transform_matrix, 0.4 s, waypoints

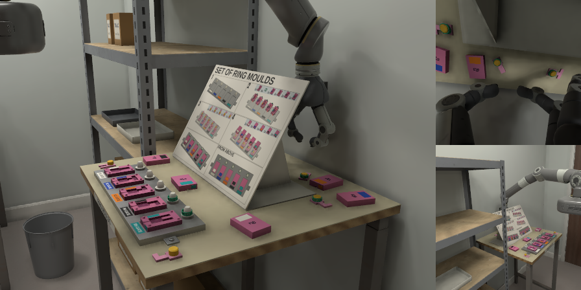R 765 -42 84, 5 0 -100, -7 100 0, 33, tips 0 -30 158, 30 123 158, 0 26 160, -30 125 156. Base. Camera 95 -827 376, 45 85 -28, 89 -46 0
matrix: -0.996 -0.066 0.055 0.765 -0.066 0.998 0.001 -0.042 -0.055 -0.003 -0.999 0.084; gripper: 0.033; thumb: 0.000 -0.030 0.158; index: 0.030 0.123 0.158; middle: 0.000 0.026 0.160; ring: -0.030 0.125 0.156
base: 0.000 0.000 0.000

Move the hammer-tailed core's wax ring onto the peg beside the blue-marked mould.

matrix: -0.999 0.028 0.023 0.754 0.029 1.000 0.005 0.061 -0.023 0.006 -1.000 0.057; gripper: 0.031; thumb: 0.000 -0.029 0.158; index: 0.030 0.126 0.157; middle: 0.000 0.026 0.159; ring: -0.030 0.124 0.156
